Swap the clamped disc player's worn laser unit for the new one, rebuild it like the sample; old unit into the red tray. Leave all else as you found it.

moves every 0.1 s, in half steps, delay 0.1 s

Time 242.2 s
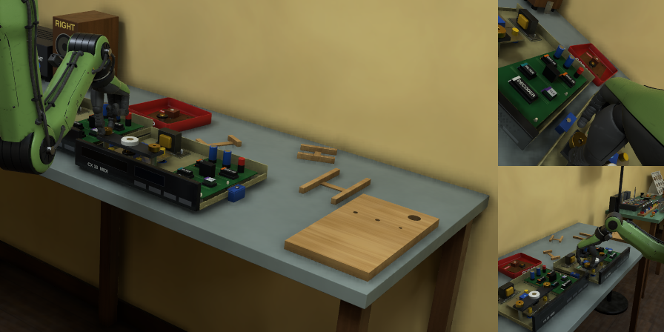C521 R432650688500600500533500595017t514523625i515567625m507543574r490541566e409633601

R474502462500496500500
R505500459500508500500t500501500
R535498474500518500500
R546500481500522500500
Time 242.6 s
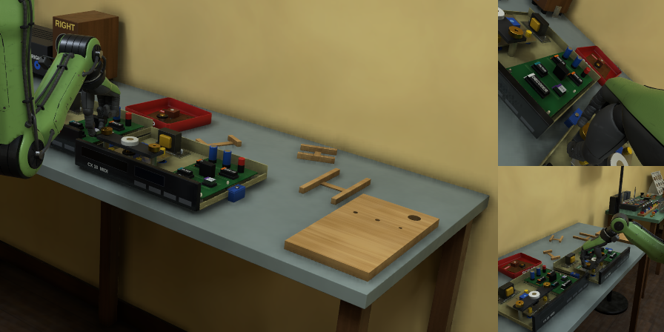C521 R431650682500600501536499593017t516527624i516574626m507543574r490541566e410633594

R547502480498522501500i499492499
R542502503500514500500i500489499
R527500537i500493499
R495498541499492498500i500499500
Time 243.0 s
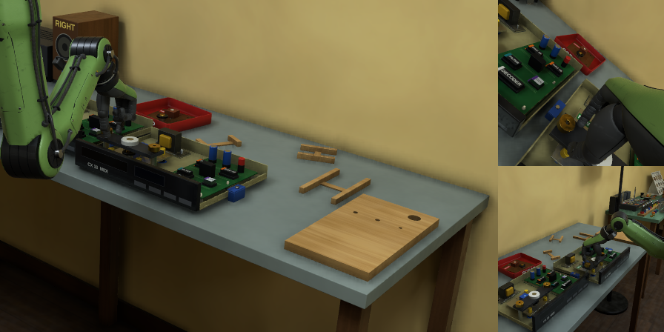C521 R439651682500600501545499589013t515526625i515566625m507543574r490541566e417632593

R465500526497482500500i500501500
R454500519500480500500
R454498519503482500500
R461500494503486500500t507507499
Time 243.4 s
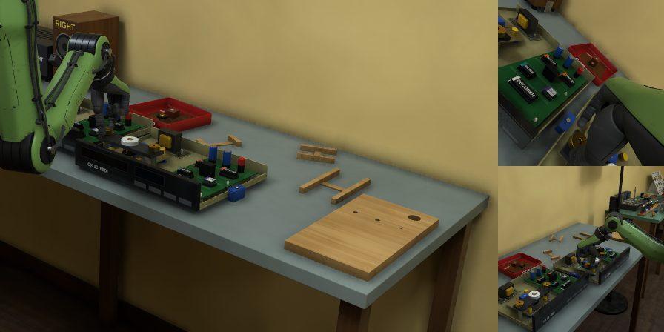C521 R433650688500600500534500594019t512521625i515567625m507543574r490541566e412633600

R474502462500494500500
R505500459500508500500t500501500
R535498474500518500500
R546500481498522501500
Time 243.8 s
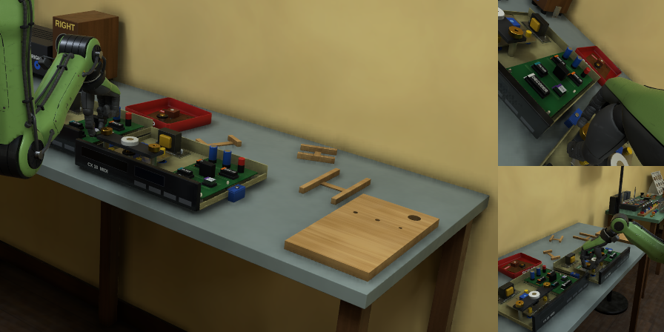C521 R431650682500600501536499593016t516527624i517573626m507543574r490541566e410633594

R549502479497522500500
R546502501500516500500i499489498
R529500533500506500500i500492499
R495500541499492498500i500499500
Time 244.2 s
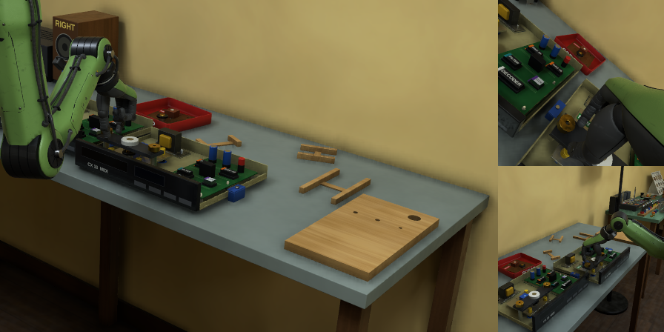C521 R440651682500600501546500589013t515527625i516567625m507543574r490541566e416632593

R464500529499482498500
R456500521500480500500t501500500
R456498518503480500500t506504499
R460498493503486500500t508508499
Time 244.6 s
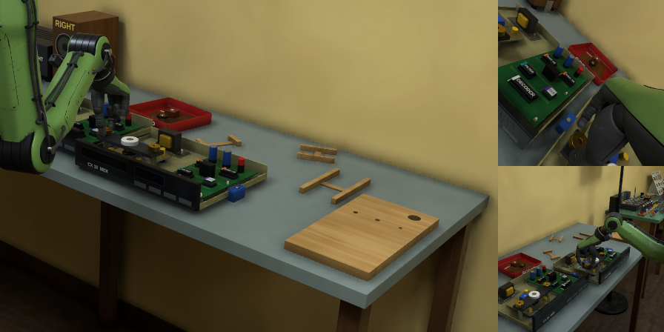C521 R432651688500600500533500595018t514522625i515566625m507543574r490541566e409633601

R474500462t504507499
R506500461500508500500t500501500
R535500474500518500500
R546500481498522501500t498499500i499501500
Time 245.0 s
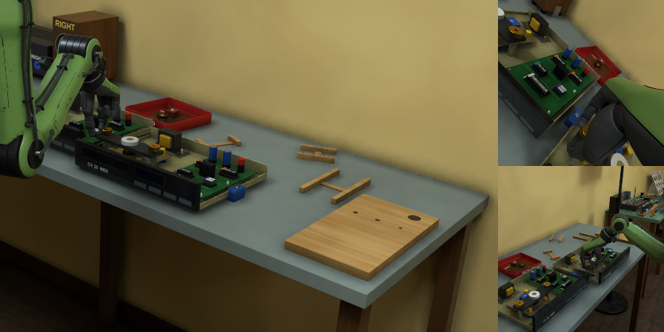C521 R430650682500600501534499594013t517527624i518567626m507543574r490541566e408633595

R555502480497522500500t499499500
R562502499499516498500i494498499
R546504526i497490498
R499498536500494500500
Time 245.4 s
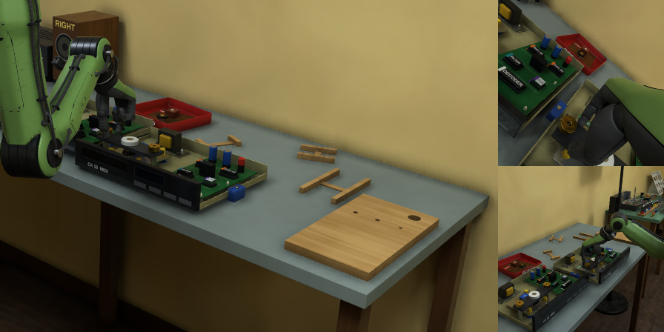C521 R440651682499600500545500589015t515526624i515569625m507543574r490541566e416632593

R459498528499484498500i500499500
R452498523500478500500
R457498519503480500500
R464498492503486500500t507507500
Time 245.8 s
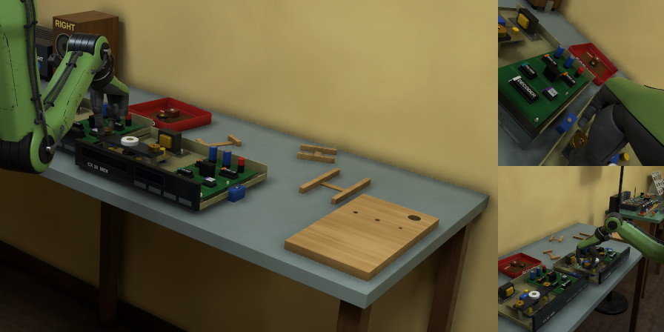C521 R432650688500600500533500595017t514523625i515567625m507543574r490541566e409633601

R474502462
R503500460500508500500t500501500
R535498474500518500500
R547500480498522501500
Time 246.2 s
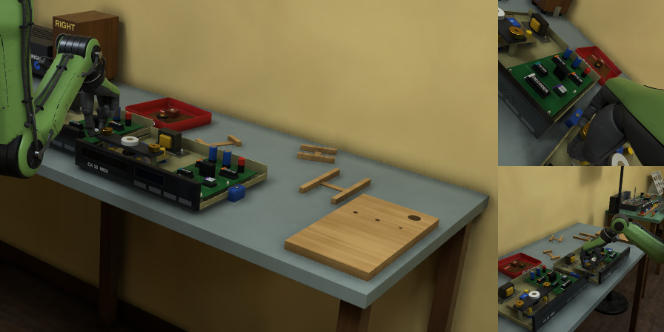C521 R430650682500600501534499594014t516527624i516569626m507543574r490541566e408633594

R551504478497520500500i499495499
R540502487498514501500i499490498
R523498508500508500500i500492499
R508498517i500498500
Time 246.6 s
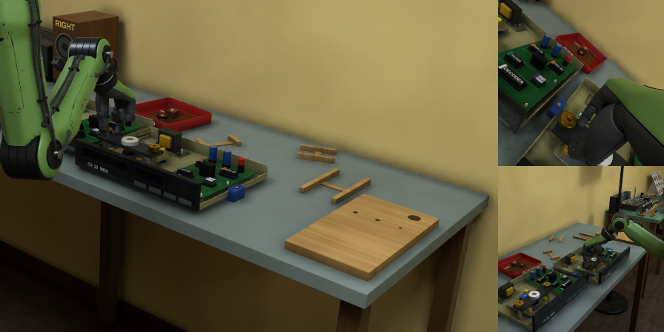C521 R439651680499600500545500589014t515527624i515567625m507543574r490541566e416632592

R501500512i500501500
hold
hold
hold
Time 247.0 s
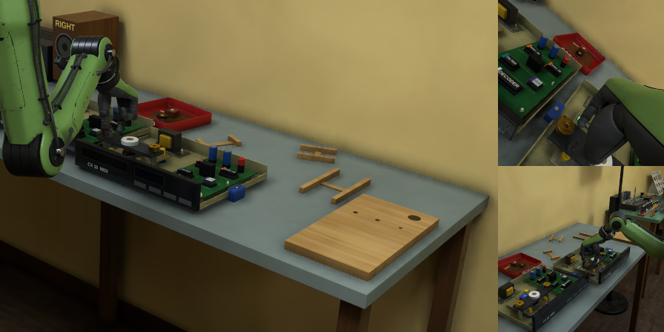C521 R439651682500600500546500589014t515526624i515567625m507543574r490541566e417632594

hold
hold
R498500501
hold
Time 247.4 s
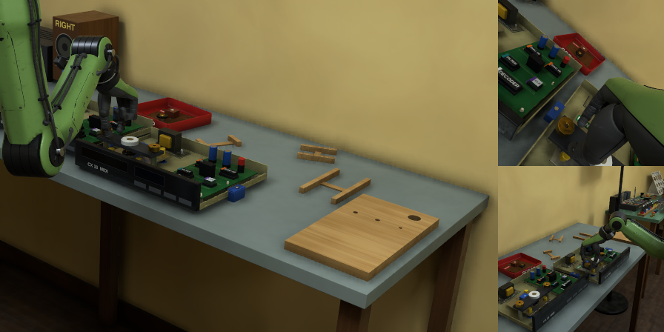C521 R439651682500600500546500589014t515526624i515567625m507543574r490541566e417632594

hold
R498490501t500495500i500505500
R501480502t500486500i500514500
R500468500t500479500i500521500
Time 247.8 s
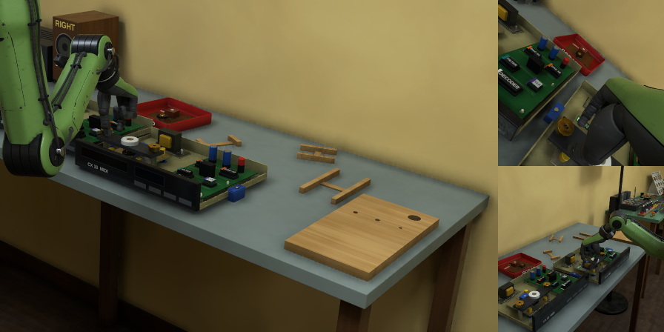C521 R439649682500600500546500589022t515521624i515573625m507543574r490541566e417632595

R502460499500500497500
R517464492502508496500
R535470487503516498500
R553466478505526496500
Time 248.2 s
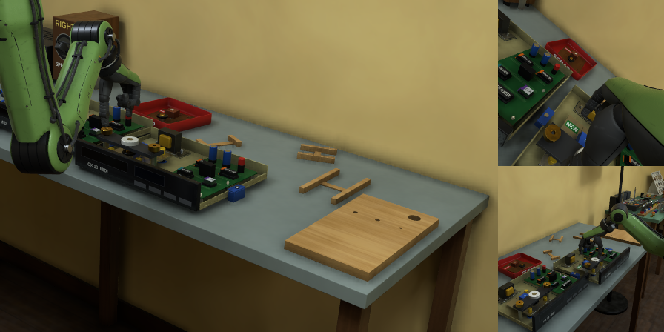C521 R442642681501600501550498587046t515505624i515589625m507543574r490541566e420632597

R566460471506532495500
R572456469508536494500
R569458472508536494500
R557464475505530494500
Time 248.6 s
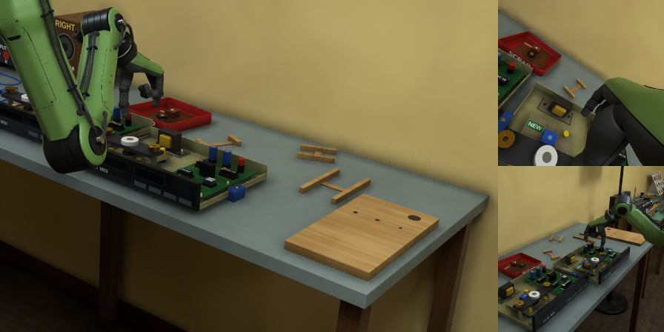C521 R458632675506600506571491570047t515504624i515589625m507543574r490541566e440625592

R543472481504522495500
R524486489502512496500
hold
hold
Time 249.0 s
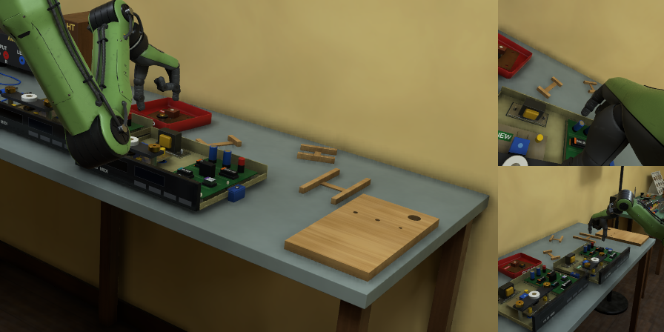C521 R464628672509599507578488562047t515504624i515589625m507543574r490541566e446622590

R500500500
hold
hold
hold
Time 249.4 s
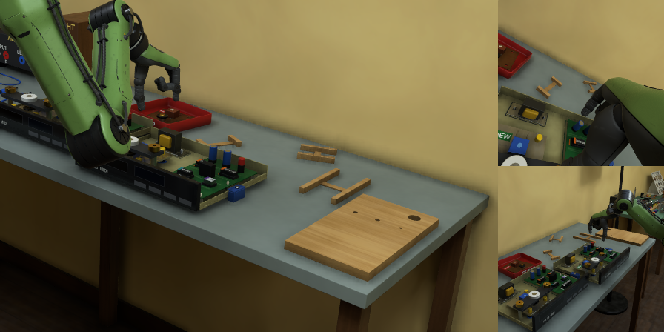C521 R464628672509599507578488562047t515504624i515589625m507543574r490541566e446622590

hold
hold
hold
hold
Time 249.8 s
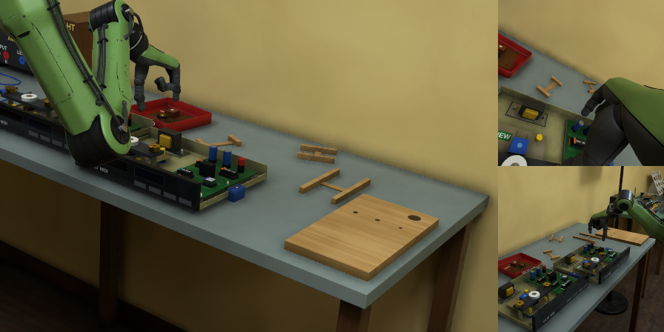C521 R464628672509599507578488562047t515504624i515589625m507543574r490541566e446622590

done
